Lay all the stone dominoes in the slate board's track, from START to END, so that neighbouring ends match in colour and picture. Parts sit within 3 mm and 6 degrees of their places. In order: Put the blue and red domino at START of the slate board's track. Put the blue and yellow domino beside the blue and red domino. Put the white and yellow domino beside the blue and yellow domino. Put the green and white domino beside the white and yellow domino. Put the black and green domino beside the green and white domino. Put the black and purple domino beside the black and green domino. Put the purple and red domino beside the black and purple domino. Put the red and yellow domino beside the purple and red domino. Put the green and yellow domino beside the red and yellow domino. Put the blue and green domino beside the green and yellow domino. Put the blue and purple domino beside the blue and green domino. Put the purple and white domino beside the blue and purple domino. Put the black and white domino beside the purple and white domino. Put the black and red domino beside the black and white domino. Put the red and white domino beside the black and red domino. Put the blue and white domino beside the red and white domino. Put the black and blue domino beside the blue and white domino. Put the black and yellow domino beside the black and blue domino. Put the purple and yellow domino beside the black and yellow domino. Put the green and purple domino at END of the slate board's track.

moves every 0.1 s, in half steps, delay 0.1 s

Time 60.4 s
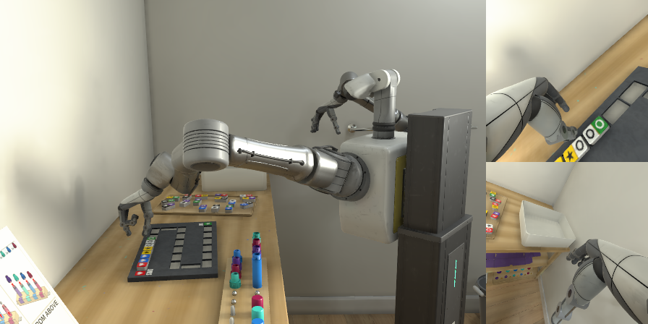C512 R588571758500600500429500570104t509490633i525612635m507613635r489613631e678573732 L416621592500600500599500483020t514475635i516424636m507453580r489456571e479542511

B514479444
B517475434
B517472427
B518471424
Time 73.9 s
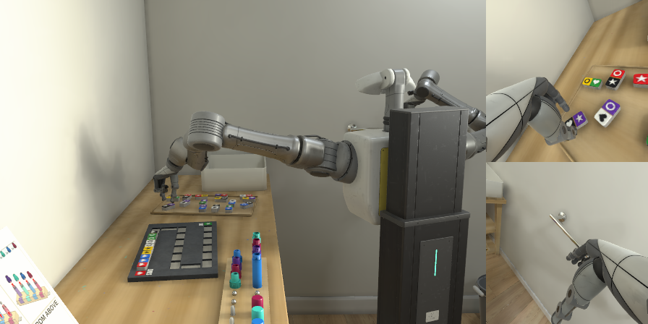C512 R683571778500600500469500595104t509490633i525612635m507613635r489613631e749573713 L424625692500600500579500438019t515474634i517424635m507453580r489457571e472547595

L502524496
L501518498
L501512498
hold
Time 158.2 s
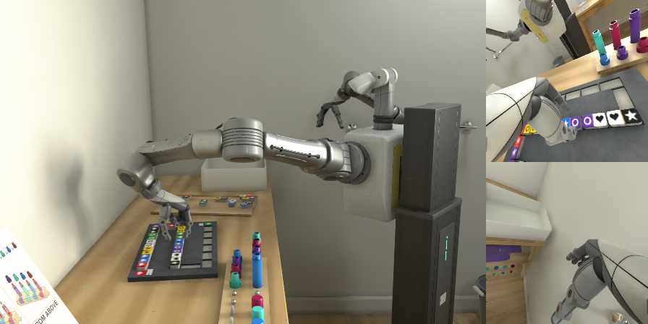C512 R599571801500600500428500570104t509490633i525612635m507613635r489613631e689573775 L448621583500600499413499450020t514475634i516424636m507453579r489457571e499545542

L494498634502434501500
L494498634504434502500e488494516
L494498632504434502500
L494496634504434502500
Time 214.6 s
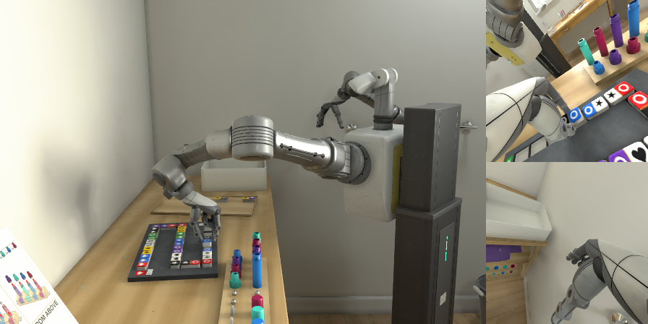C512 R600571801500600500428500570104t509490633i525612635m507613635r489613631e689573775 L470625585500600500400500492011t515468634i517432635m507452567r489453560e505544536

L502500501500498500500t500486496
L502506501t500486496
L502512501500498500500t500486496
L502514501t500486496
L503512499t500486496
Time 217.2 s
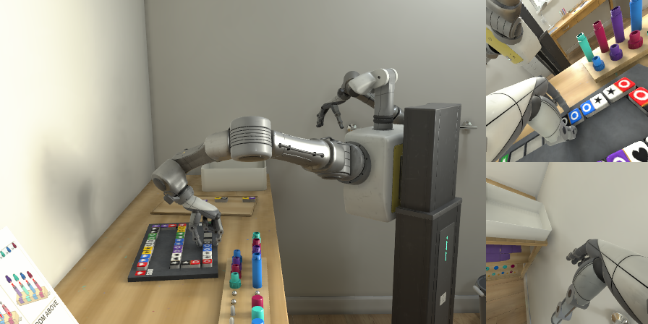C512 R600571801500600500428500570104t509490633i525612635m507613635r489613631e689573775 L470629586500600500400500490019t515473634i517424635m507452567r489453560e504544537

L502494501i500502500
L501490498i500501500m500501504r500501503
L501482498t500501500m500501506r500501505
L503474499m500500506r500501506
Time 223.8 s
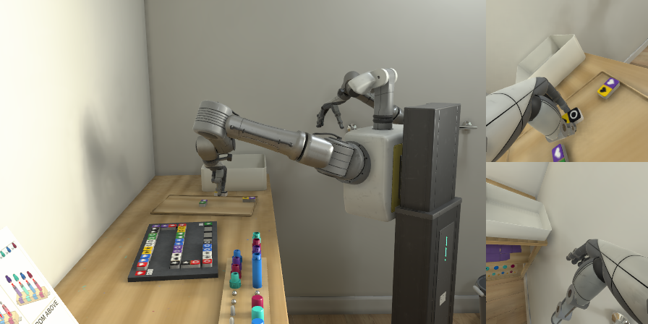C512 R600571802500600500428500570104t509490633i525612635m507613635r489613631e690573775 L474622708500600500477500403010t516468634i517432635m507453571r489455562e476539603

L494492378500540500500t501485496e503528407
L494498370499544497500t501485496m500499499r499498499e510524408
L494498365499546497500t501485496
L494498365498546499500t501485496
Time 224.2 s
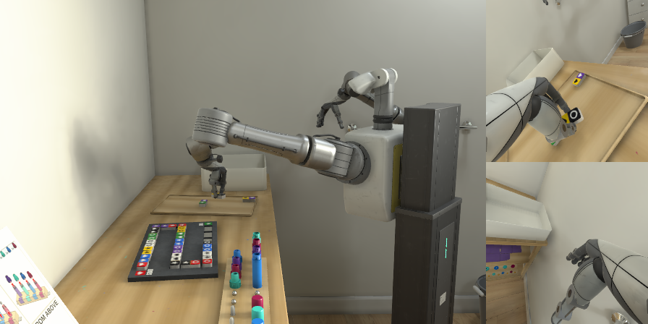C512 R600571802500600500428500570104t509490633i525612635m507613635r489613631e690573775 L473619688499600500455500411010t516468634i517432635m507452568r489454560e478543583

L494500365498546499500t501484496
L494500365496546498500
L496500366496544498500
L496498366496544498500
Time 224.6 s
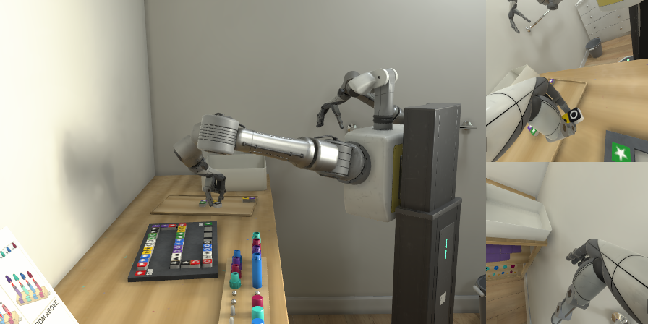C512 R600571802500600500428500570104t509490633i525612635m507613635r489613631e690573775 L471619658499600501426500432010t515468634i517432635m507452568r488453560e483545566

L494498365496546498500
L494500365498546499500
L496502366498544499500
L495504368496544498500
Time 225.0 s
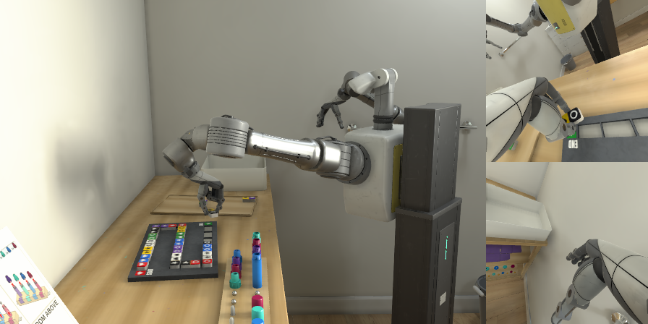C512 R600571801500600500428500570104t509490633i525612635m507613635r489613631e689573775 L470619634499600501411500455010t516468634i517432635m507452568r488453560e490545553

L495510381496540498500
L495518401496534498500
L497524426497526501500
L499526449497518501500
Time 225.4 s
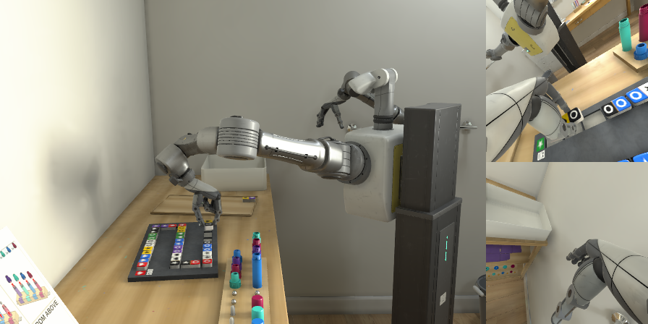C512 R600571801500600500428500570104t509490633i525612635m507613635r489613631e689573775 L469622607500600501401500485010t516468634i517432635m507452568r488453560e497545545

L500518471
hold
hold
L503498499
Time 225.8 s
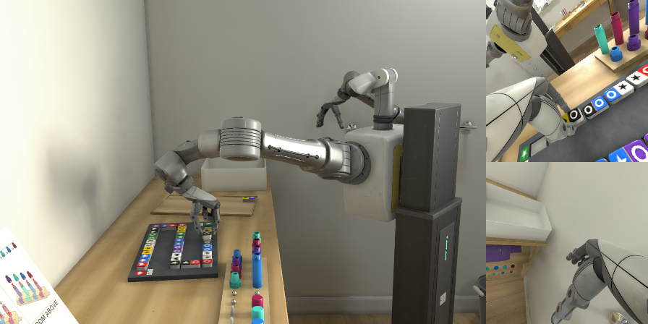C512 R599571801500600500428500570104t509490633i525612635m507613635r489613631e689573775 L469625600500600500400500493010t516468634i517432635m507452568r488453560e498545543

hold
hold
L503498499
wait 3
L502504501500498500500
L504510502500496500500
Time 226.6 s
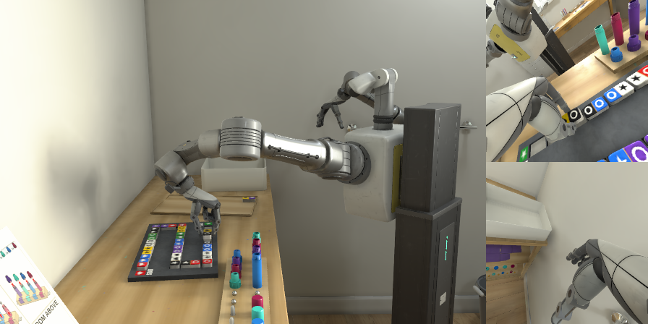C512 R600571801500600500428500570104t509490633i525612635m507613635r489613631e689573775 L469625600500600500400500493010t516468634i517432635m507452568r488453560e498545543

L502514501
L502512501
L502508501
L503504499
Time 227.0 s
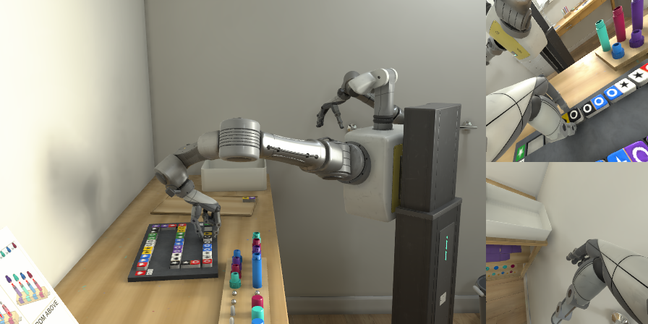C512 R600571801500600500428500570104t509490633i525612635m507613635r489613631e689573775 L469628600500600500400500491010t516468634i517432635m507452568r488453560e497545544

hold
hold
hold
Lt502492498i500507498
Lt500499500i500501500
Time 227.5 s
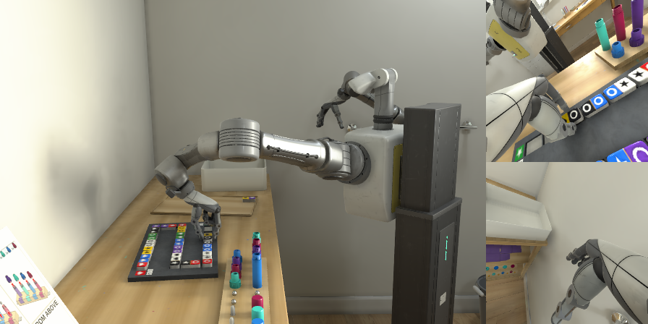C512 R600571801500600500428500570104t509490633i525612635m507613635r489613631e689573775 L469629600500600500400500491010t516468634i517431635m507452568r488453560e497546544

Lt500501500i501500500
Lt500501500i501500500
Lt500501500i500499500
hold
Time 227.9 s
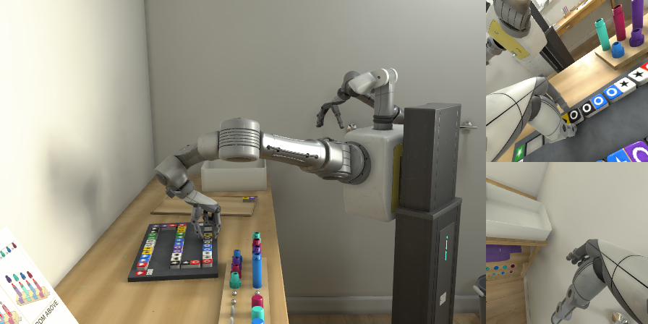C512 R600571801500600500428500570104t509490633i525612635m507613635r489613631e689573775 L469629600500600500400500491013t515470634i518430636m507452568r488453560e497546544

Lt499504500i500496500m500500501
Li499496500m500501506r500502505
Lr500501505
Li499498500m499500507r501501506
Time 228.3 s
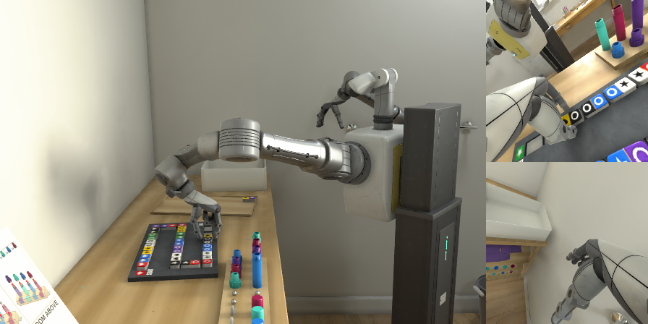C512 R600571802500600500428500570104t509490633i525612635m507613635r489613631e689573775 L469629600500600500400500491018t515474634i517426636m507453572r488454563e497546544

Lm499500506r501501505
Lm500500502r500502505
Lm500500502
L501496498m500500502r500501502
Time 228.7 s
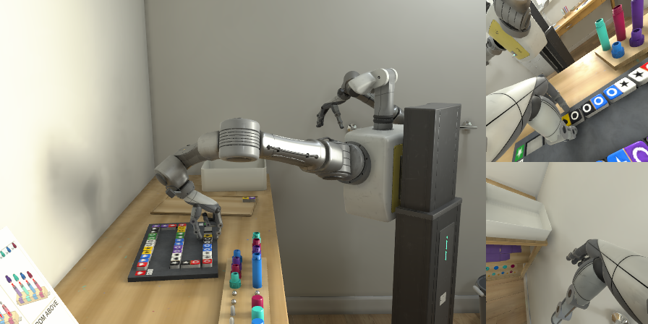C512 R600571801500600500428500570104t509490633i525612635m507613635r489613631e689573775 L469629600500600500400500491020t514474634i516424636m507453577r489456570e497546544

L501494498
L503492499m500500502
L503484499
L503476499
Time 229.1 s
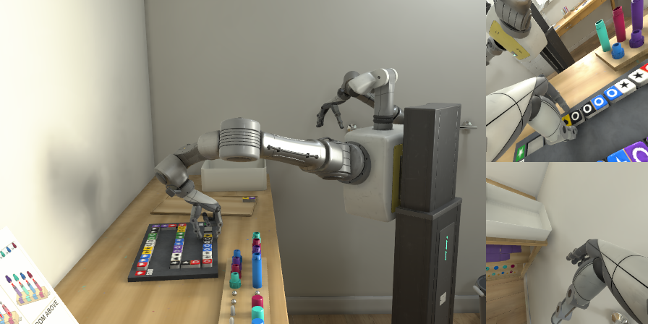C512 R600571801500600500428500570104t509490633i525612635m507613635r489613631e689573775 L469628600500600500400500491020t514474634i516424636m507453580r489457571e497545544

L505470513500506500500
L510468535500514500500
L519472564500526500500e468496540
L530484589500538500500
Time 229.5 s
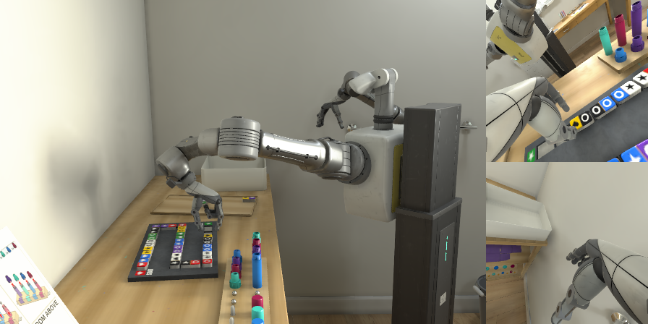C512 R600571801500600500428500570104t509490633i525612635m507613635r489613631e689573775 L470622605500600500400500497020t514474634i516424636m507453580r489457571e497545544

L536492609500546500500
L540498620501552498500
L539498626501554498500
L540498628500554500500e442504636
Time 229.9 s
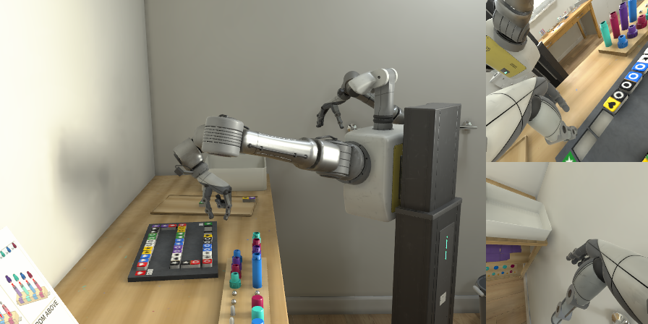C512 R599571802500600500428500570104t509490633i525612635m507613635r489613631e689573775 L477621628500600500405500531020t514474634i516424636m507453580r489457571e486545560

L543498627502554501500
L543498627502554501500
L541500627503554499500
L541500627501554498500e486512654
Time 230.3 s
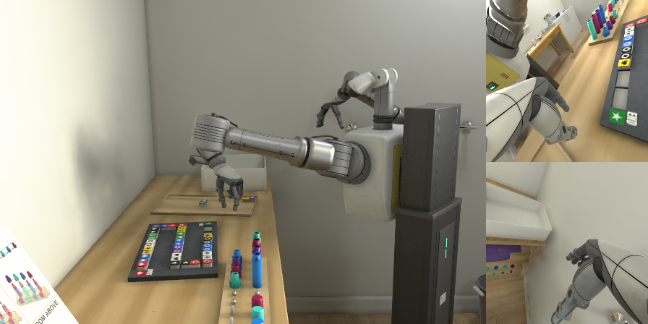C512 R600571802500600500428500570104t509490633i525612635m507613635r489613631e689573775 L484621651500600499421500562020t514474634i516424636m507453580r489457571e475547588

L540498624502554501500e501510657
L541498627502554501500e515506654
L541500627502554501500e532494656
L541500627502554501500e551474653
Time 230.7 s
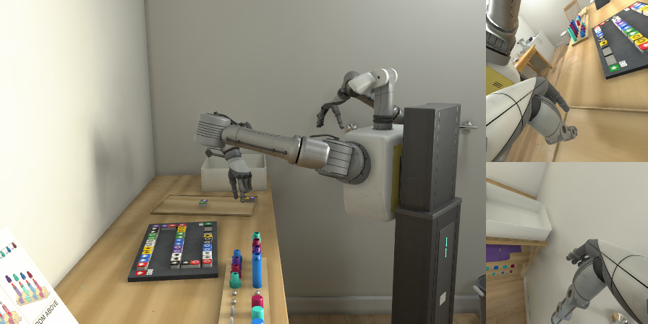C512 R600571802500600500428500570104t509490633i525612635m507613635r489613631e690573775 L494621681501600499455501589020t514474634i516424636m507453580r489457571e475549620

L536502618502552501500e557480639
L531504600502544501500e552500612
L524510577502534501500
L517514554504524500500e532514561
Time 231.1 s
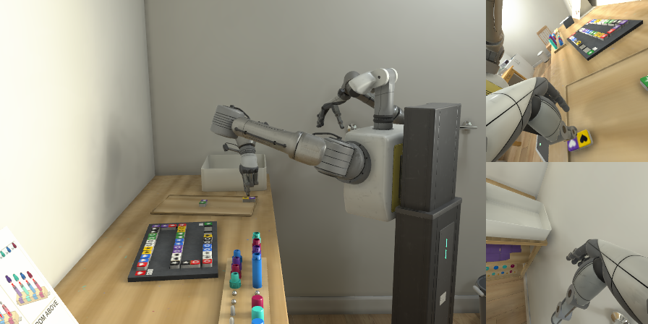C512 R600571802500600500428500570104t509490633i525612635m507613635r489613631e690572775 L501622705500600498488502599020t514474634i516424636m507453580r489457571e485546649

L507510532504516500500e523502537
L501504512
hold
hold
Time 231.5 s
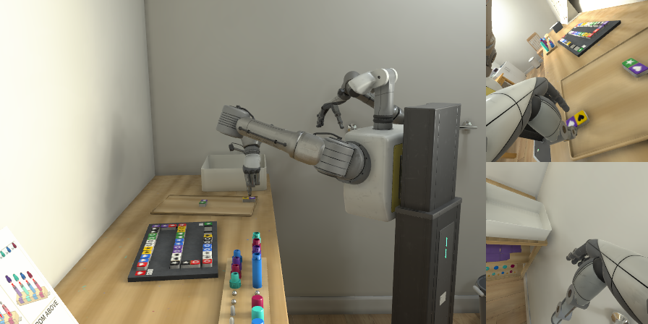C512 R600571802500600500428500570104t509490633i525612635m507613635r489613631e689572775 L503624711500600500498500600020t514474634i516424636m507453580r489457571e490547657

hold
hold
hold
L498498495
hold
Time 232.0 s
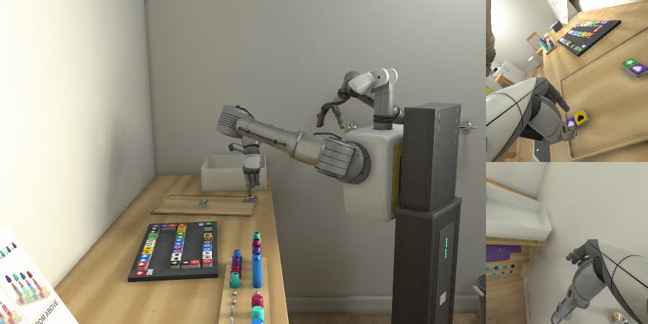C512 R600571802500600500428500570104t509490633i525612635m507613635r489613631e690573775 L503624711500600500498500600020t514474634i516424636m507453580r489457571e490547657

hold
hold
L499510497
L499520497499498502500
L499526497
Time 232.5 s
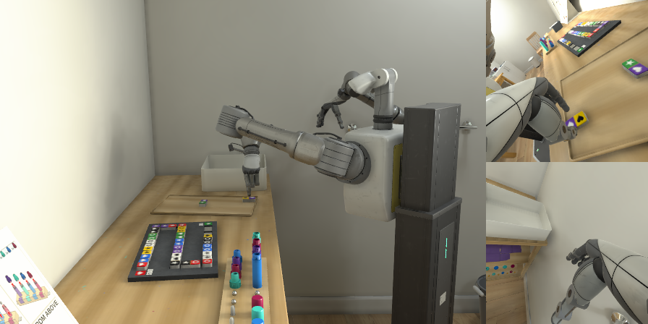C512 R600571802500600500428500570104t509490633i525612635m507613635r489613631e690573775 L502624711500600500498500600020t514474634i516424636m507453580r489457571e490547657

L499524497500500500500
L501520498
L501512498
L501506498
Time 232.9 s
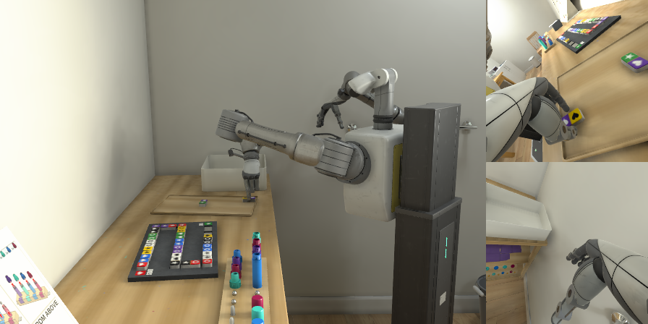C512 R600571802500600500428500570104t509490633i525612635m507613635r489613631e690573775 L502630711500600500497500600020t514474634i516424636m507453580r489457571e489551658

hold
hold
hold
Lt501496500i500505500
Lt501494500i500506500
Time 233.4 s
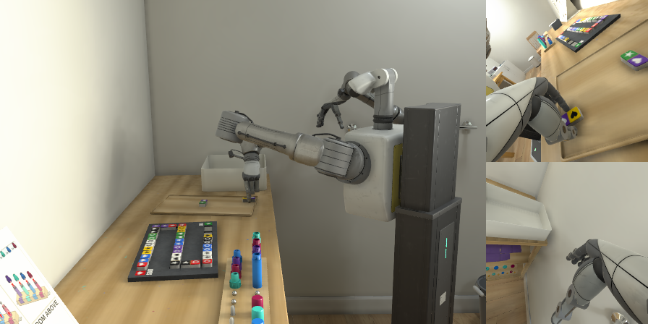C512 R600571802500600500428500570104t509490633i525612635m507613635r489613631e690573775 L502631711500600500497500600019t514474634i516424636m507453580r489457571e489551658

Li500507500
Lt501495500i500507500
Lt500500499i500503499
Lt500494498i501507497m500500499r500500499
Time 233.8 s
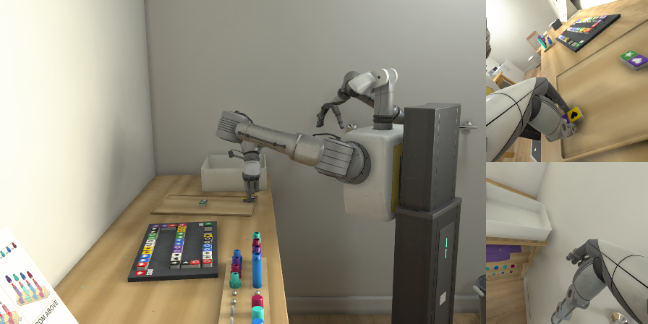C512 R600571802500600500428500570104t509490633i525612635m507613635r489613631e690573775 L502631711500600500497500600011t515469635i516430636m507453580r489457571e489551658

Lt501487496i502512496m500500496r500500497
Lt501483495i502515495
L500494496t501483496i502514496m500500497r500500497
L500490496t501484496m500500497r500500497
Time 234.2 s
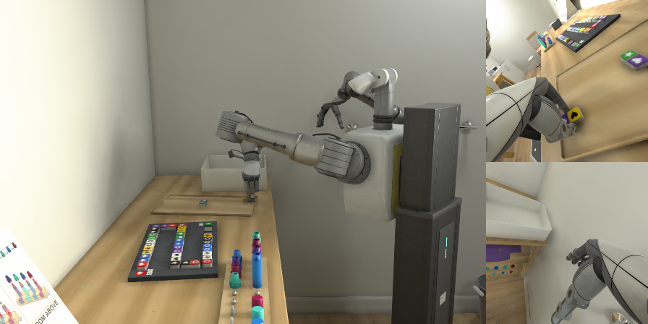C512 R600571802500600500428500570104t509490633i525612635m507613635r489613631e690573775 L502631711500600500497500600010t515469634i516432635m507453577r489457568e489551658

L501484498t501485496m500500497r500500497
L501478498t501485496m500500497r500499497
L496466485500494500500t501485496i502515495m500500497r500499497e499476488
L486450463500484500500t501485496m500500497r500499497
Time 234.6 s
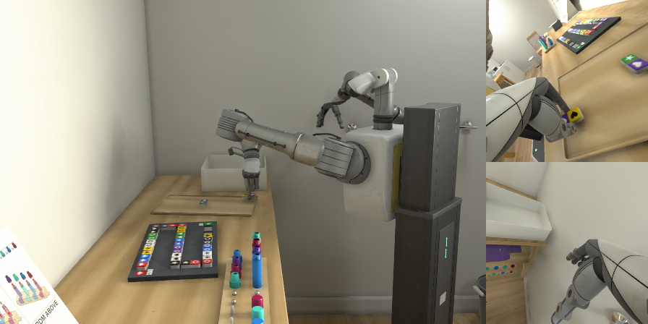C512 R600571802500600500428500570104t509490633i525612635m507613635r489613631e690573775 L502627711500600500497500600010t516468634i516431635m507453573r489456564e489550657

L475452434500470500500t501485496m500500497r500499497
L467470408500458500500t501485496m500500497e461474412
L461488388500448500500t501485496m500499498r500499499e457480392
L458496377500442500500t501485496m500499498r500498499e458486375
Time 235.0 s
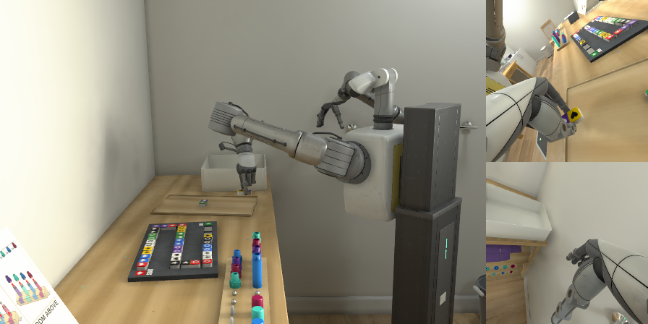C512 R600571802500600500428500570104t509490633i525612635m507613635r489613631e690572775 L497620696499600500474500596010t515468634i516432635m507453569r489455561e484543644

L454498371498438499500t501485496e464490362
L453498368499438497500t501485496e474492356
L453498368499438497500t501485496e485496355
L454500366498438499500t501485496e497498353
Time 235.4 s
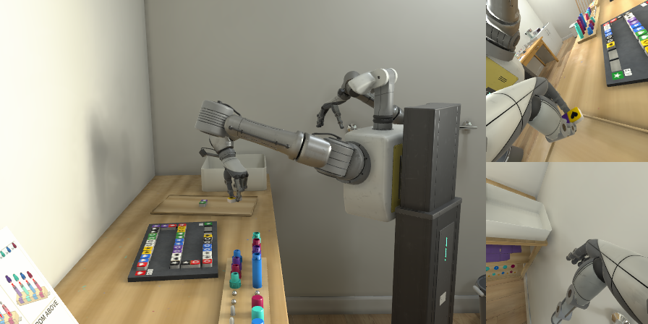C512 R600571802500600500428500570104t509490633i525612635m507613635r489613631e690573775 L488619671500600501436499577010t515468634i516432635m507452568r489453560e477539616

L455500369498438499500t501485496e508502354
L455498369500438500500t501485496e520504357
L455500369500440500500t501485496e530506362
L455502369498440499500t501485496e540510371
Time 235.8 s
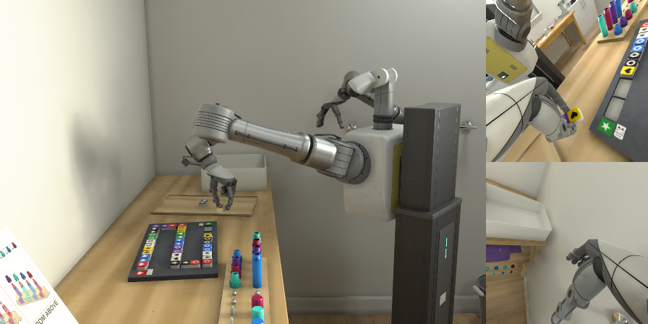C512 R600571802500600500428500570104t509490633i525612635m507613635r489613631e690573775 L478619644500600501409500541010t515468634i516432635m507452568r489453560e479539584

L458506380498444499500t501485496e542512389
L463512395498450499500t501485496
L471520419497462501500t501485496
L480526442499472502500t501485496
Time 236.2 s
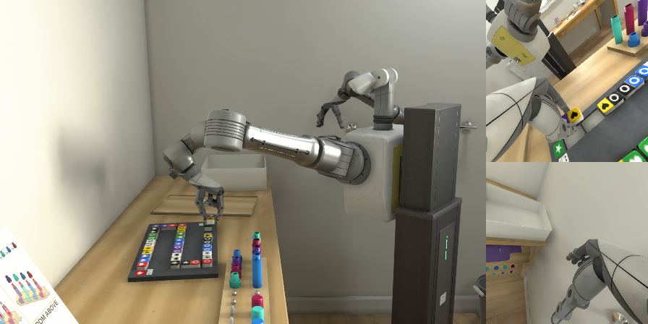C512 R600571801500600500428500570104t509490633i525612635m507613635r489613631e689573775 L470621620501600500400501504010t515468634i516432635m507452568r489453560e488541559

L490522465499484502500t500485496
Lt500485496
L500500496t500485496
L502498501500500500500t500485496
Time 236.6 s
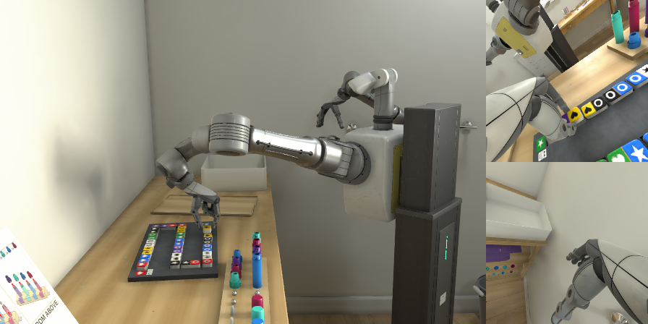C512 R599571801500600500428500570104t509490633i525612635m507613635r489613631e689573775 L468625614500600500400500494010t515468634i516432635m507452568r489453560e491543553

Lt500484496
Lt500484496
Lt500484495
Lt500485495
L504496502t500485495
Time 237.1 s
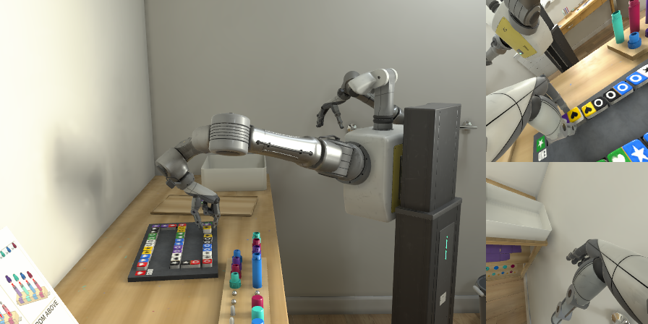C512 R599571801500600500428500570104t509490633i525612635m507613635r489613631e689573775 L468625614500600500400500493010t515468634i516432635m507452568r489453560e491543553

Lt500485496
Lt500485496
Lt500485496
Lt500484496
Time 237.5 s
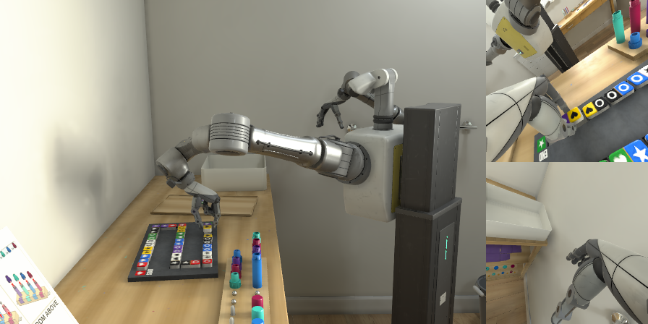C512 R600571802500600500428500570104t509490633i525612635m507613635r489613631e689573775 L468625614500600500400500494011t515468634i516432635m507452568r489453560e491543553

L501500498t500484496
L503508499500498500500t500484495
L502514501t500484495
L502516501500498500500t500484495
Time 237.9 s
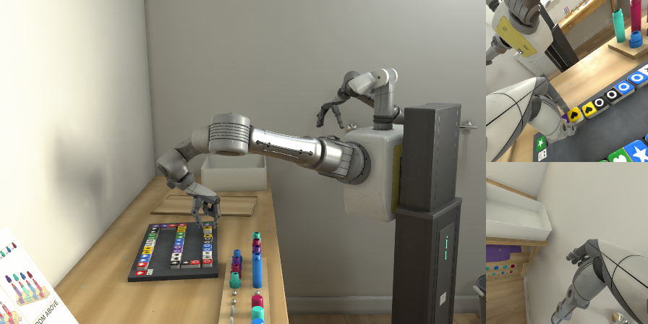C512 R600571802500600500428500570104t509490633i525612635m507613635r489613631e689573775 L468626614500600500400500493010t515468634i516432635m507452568r489453560e491543553

L501512498t500485496
L503506499t500485496
L503502499t500485496
Lt500484495
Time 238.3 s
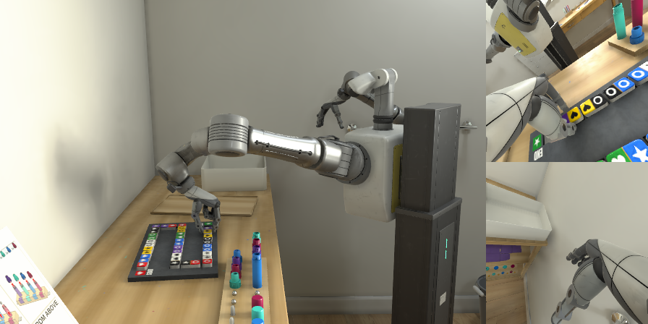C512 R600571801500600500428500570104t509490633i525612635m507613635r489613631e689573775 L468629614500600500400500492010t515468634i516432635m507452568r489453560e490544554

Lt500484495
Lt500484495
Lt500485496
Lt500485496
Lt500488497i502512497
Lt500495499i501504499
Lt500500499i500499500
Lt500501500
